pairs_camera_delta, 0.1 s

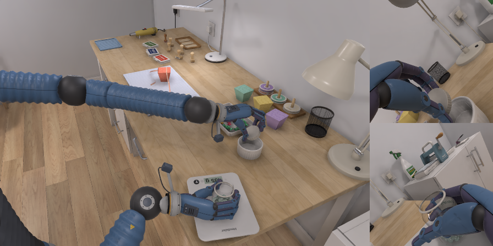R 119 189 783, 70 -24 67, 70 43 -58, 44, tips 12 13 146, 22 75 139, 5 68 141, -11 79 138. L 233 34 938, 51 58 64, -81 58 12, 52, tips 15 -8 144, 23 -74 142, 6 -76 143, -11 -69 138. Camera 680, 0 -80 -60

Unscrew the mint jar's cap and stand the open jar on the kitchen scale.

R: position x=+0 y=+0 z=+0 grip=-2 thumb thumb_x=-1 thumb_y=+0 thumb_z=+0 index index_x=+0 index_y=+0 index_z=+1 middle middle_x=+0 middle_y=+0 middle_z=-1 ring ring_x=+0 ring_y=+1 ring_z=+0 | L: position x=-1 y=+9 z=+6 grip=-15 thumb thumb_x=+1 thumb_y=-26 thumb_z=+1 index index_x=-2 index_y=+17 index_z=-4 middle middle_x=+0 middle_y=+12 middle_z=-4 ring ring_x=+0 ring_y=+1 ring_z=+0
